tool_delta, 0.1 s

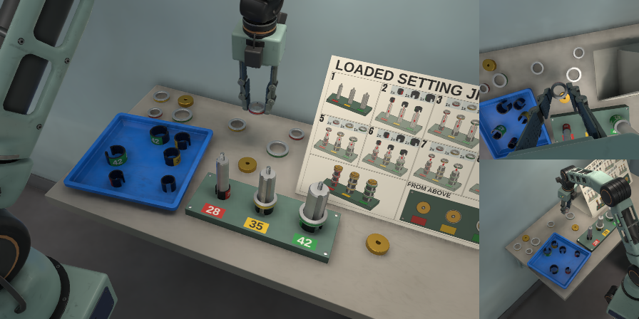R 52 511 711, 4 100 9, 96 -1 -28, 38. Base. Camera 653, 2 70 72, 100 -2 0

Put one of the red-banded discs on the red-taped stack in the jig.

R455495470500499500491
